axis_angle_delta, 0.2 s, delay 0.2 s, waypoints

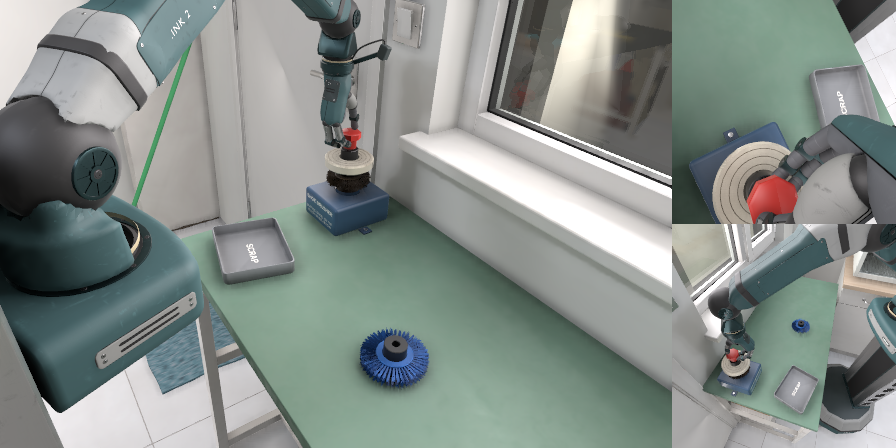R 697 107 212, 61 2 -80, -80 -2 -61, 27, tips 14 28 124, 21 71 126, 4 70 126. Camera -122 -455 625, 68 49 -55, 60 -80 3

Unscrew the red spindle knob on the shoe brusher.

position: 0.1 -0.1 -0.2; rotation: 0.00 0.01 -1.00 17.8; gripper: 6.2; thumb: 0.1 -2.2 0.0; index: 0.0 1.4 -0.1; middle: 0.0 1.4 -0.1
